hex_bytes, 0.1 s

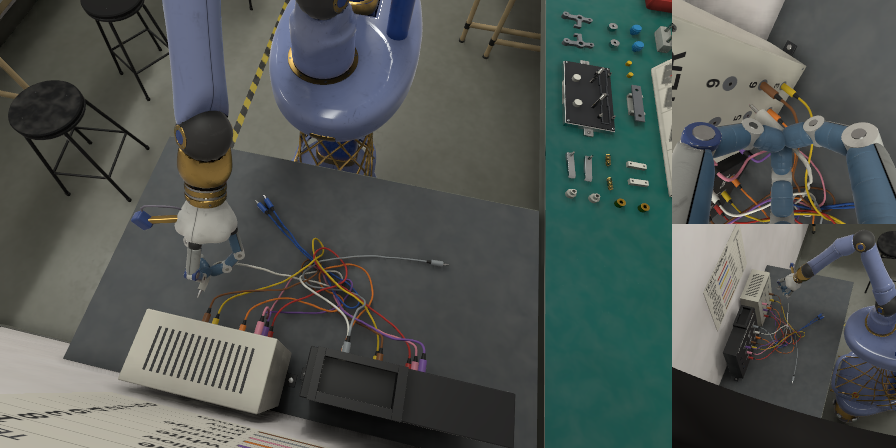R -205 635 179, -15 83 -54, 20 56 80, 0, tips 0 -7 131, 7 3 134, -9 3 134. Base. Camera 809, 2 92 39, 100 -2 0

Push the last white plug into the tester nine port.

7FF7BB8598087F17FEF68800800800800800800800800800800800800
